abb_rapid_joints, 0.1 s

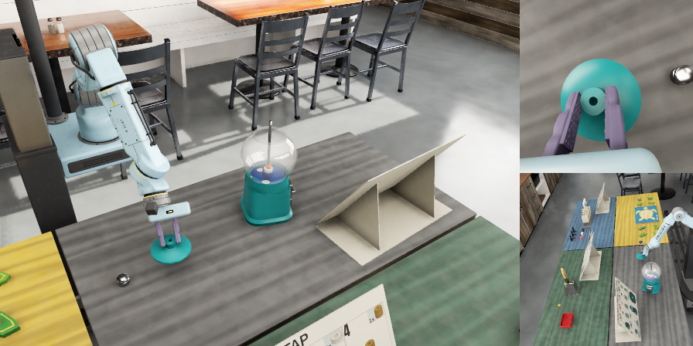R joints 98 48 12 104 -137 22 -50, 37 -641 94, -13 -65 -75, -98 20 0, 28. Torso joints 520. Base. Camera -203 -1424 879, 45 68 -58, 84 -53 3
MoveAbsJ [98.3,47.7,12.2,103.7,-137.3,22.2,-49.9], vmax, fine, tool0;
g_MoveTo 27.5;
Set_torso [520.5];
Set_base [0.0,0.0,0.0];

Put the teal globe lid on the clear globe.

MoveAbsJ [94.6,42.1,10.4,105.2,-132.9,16.3,-52.7], vmax, fine, tool0;
g_MoveTo 0.0;
Set_base [-0.2,0.0,0.0];
